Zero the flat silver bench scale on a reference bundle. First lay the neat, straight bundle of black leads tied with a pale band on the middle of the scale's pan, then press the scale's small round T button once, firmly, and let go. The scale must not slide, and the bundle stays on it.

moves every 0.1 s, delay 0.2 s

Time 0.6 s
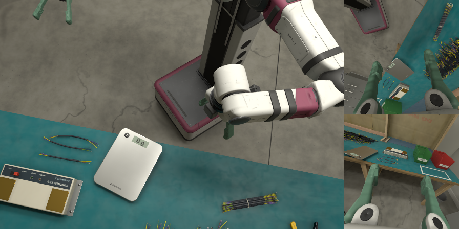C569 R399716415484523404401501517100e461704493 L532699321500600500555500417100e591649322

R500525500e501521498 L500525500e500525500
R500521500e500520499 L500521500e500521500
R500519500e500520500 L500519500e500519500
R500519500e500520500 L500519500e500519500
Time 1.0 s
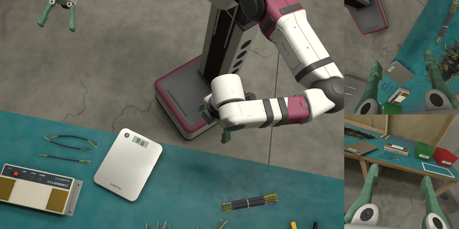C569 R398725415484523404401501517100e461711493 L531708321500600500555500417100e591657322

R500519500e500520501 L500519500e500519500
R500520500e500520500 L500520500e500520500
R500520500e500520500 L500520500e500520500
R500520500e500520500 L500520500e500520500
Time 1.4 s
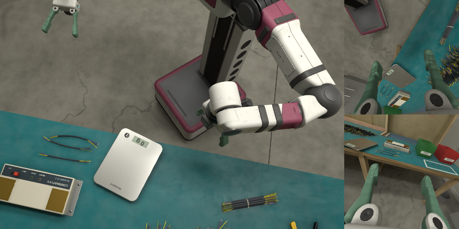C569 R398735414484523404401501517100e461722493 L531718321500600500555500417100e591668322

R500519500e500520501 L500519501e500519500
R500516500e499520502 L500516501e500516500
R500511500e499516503 L500511500e500511499
R500505501
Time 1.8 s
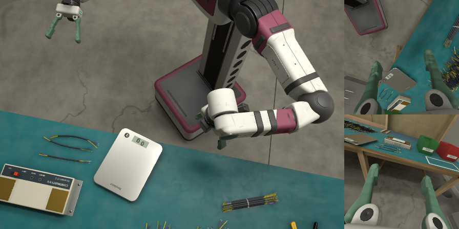C569 R398742414484523404401501517100e461729493 L532726321500600500555500417100e591675322

hold
hold
hold
hold
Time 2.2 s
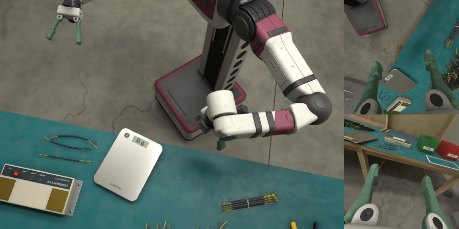C569 R398744415484523404401501517100e461733493 L531727321500600500555500417100e591677322

L501502497502495500500
L503504495504490500500
L505505492505487500500
L505505490506484500500
L505505490506483499500
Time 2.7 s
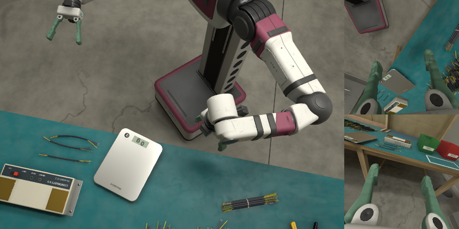C569 R398744415484523404401501517100e461733493 L532729320500600504564503423100e592677323

L505506490506483500500
L506506490506483500500
L506505489506483500500
L506506489505482500500
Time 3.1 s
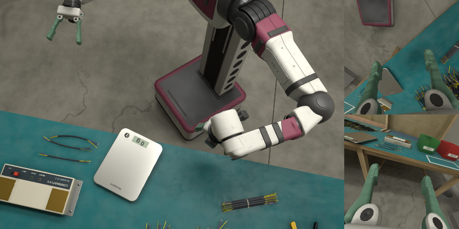C569 R398744415484523404401501517100e461733493 L535731315498599514581510442100e593678324

L506506489505482500500
L507506489505483500500
L506506489505483501500
L506506489505482501500
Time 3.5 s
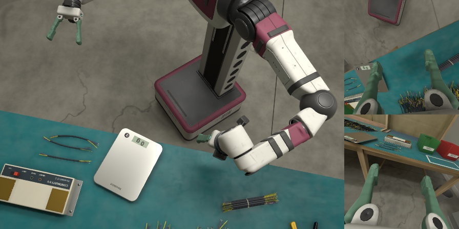C569 R398744415484523404401501517100e461733493 L537733311494598520593513465100e594678324

L507505489505482501500
L507505489504483501500
L507505489504483500500
L507506489504483500500
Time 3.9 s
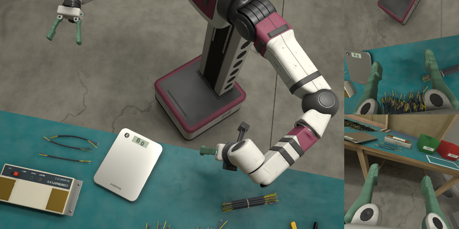C569 R398744415484523404401501517100e461733493 L540736306486596526598516492100e596678326

L507506489504482501500
L508506488504482501500
L508505488504483501500
L508505489504482501500
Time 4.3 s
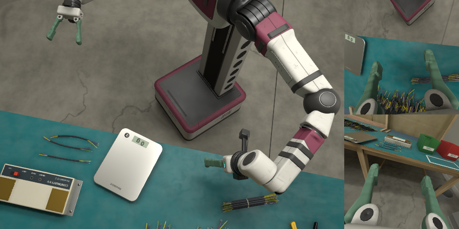C569 R398744415484523404401501517100e461733493 L543738301478594527596517520100e598679327

L508505488504482501500
L509506488504482501500
L509506488504482501500
L510506488503482500500
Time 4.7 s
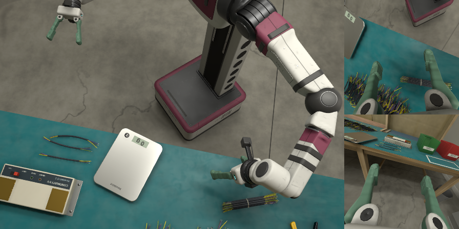C569 R398744415484523404401501517100e461733493 L547741295468591526585516550100e600681328

L510505488503482500500
L510505488503482500500
L510506488503482500460
L510506487503482501460
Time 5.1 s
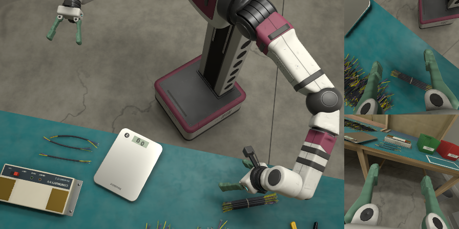C569 R398744415484523404401501517100e461733493 L552743289460589521568513572100e601683330

L510506487503482501460
L511506487503482500500
L511506488503482500463
L511506488503482500500
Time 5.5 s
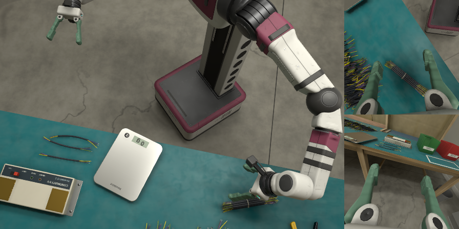C569 R398744415484523404401501517100e461733493 L556746284455588515548510587093e602685330

L511506487503482500500
L511507487502482501500
L511507488502482501500
L512507488502482501500
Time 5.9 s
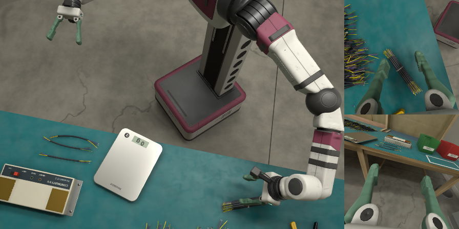C569 R398744415484523404401501517100e461733493 L561748278452587505519505598059e603687332

L511506488502483500500
L510506490502485500500
L508505492502488501500
L505502496
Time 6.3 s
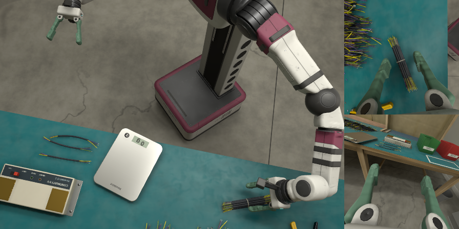C569 R399744415484523404401501517100e461733493 L566751273451587495492501600056e604690333

L502500499500498500500
R500500500 L500500500
hold
L499501500
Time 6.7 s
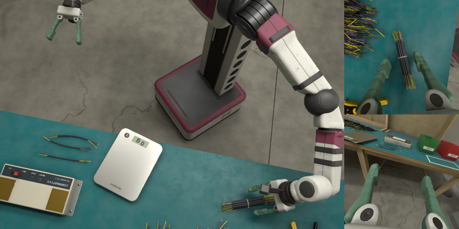C569 R398744415484523404401501517100e461733493 L568753271450587492483499599056e604690333

L497510499
L494521499
L493526499
L494525499499500500482
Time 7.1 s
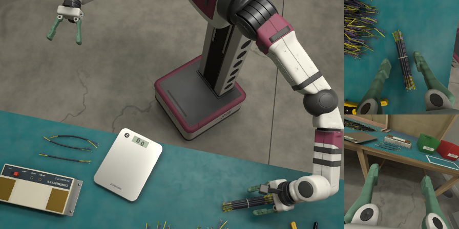C569 R399744415484523404401501517100e461733493 L567756271450586492483499599056e601695333

L496518499
L498509500500500499500
L499503501
hold
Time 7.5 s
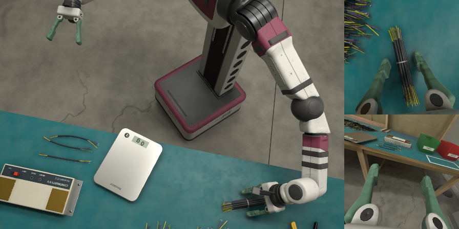C569 R398744414484523404401501517100e461733493 L565765271450586492484500599056e597701332

hold
L500501500500499500475
hold
hold
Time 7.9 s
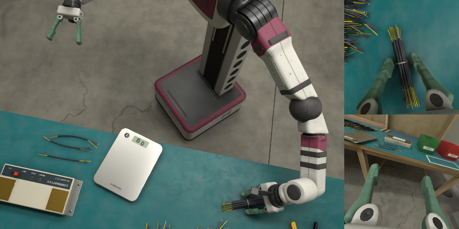C569 R398744415484523404401501517100e461733493 L565765271451587492484500599038e597701332

hold
hold
hold
hold
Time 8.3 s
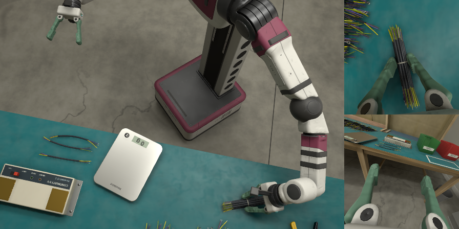C569 R398744415484523404401501517100e461733493 L565765271451587491483500598024e598701332

L500501499
L500499499500501500496
L500494499
L500489500
L499484501
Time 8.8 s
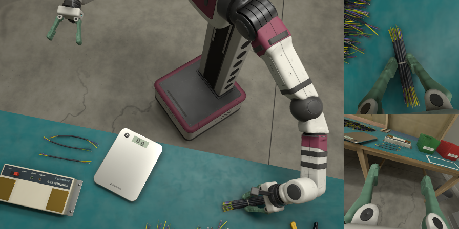C569 R398745415484523404401501517100e461733493 L565765271451587492483500599022e598701332

L498481501
L498486501
L499494500
hold
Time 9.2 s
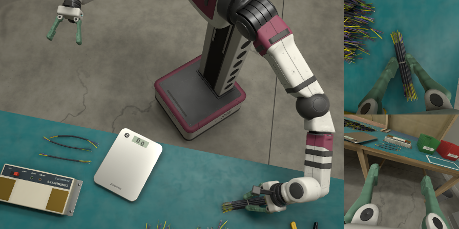C569 R398744415484523404401501517100e461733493 L564758271451587492483500599018e601695332

hold
L501499500501500497538
L502497501501500493500
L502495501502500490500
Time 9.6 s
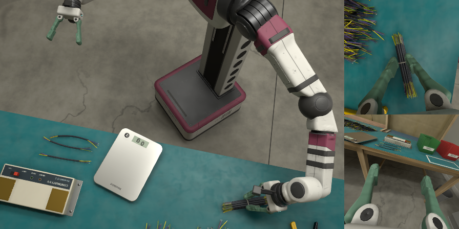C569 R399744414484523404401501517100e461733493 L564757271451587492483500599018e601694332

L504493500502500488500
L505491500502500490500
L505490500501500493500
L504494501
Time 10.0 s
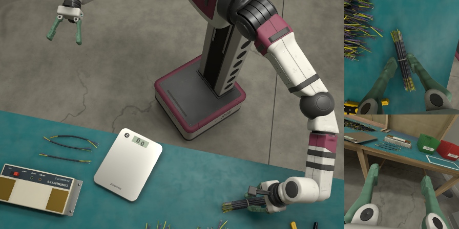C569 R398744415484523404401501517100e461733493 L566754271466594494483500599032e600689330

hold
L500499500
hold
hold
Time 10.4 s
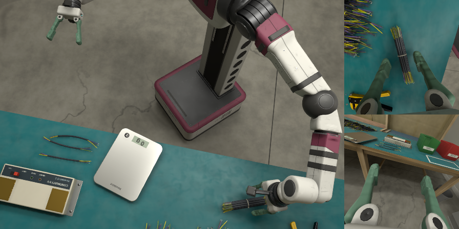C569 R398744415484523404401501517100e461733493 L567752271470595495483500599056e601687330

hold
L499512499
L497524499500501500500
L496528499
L497526499500500500482
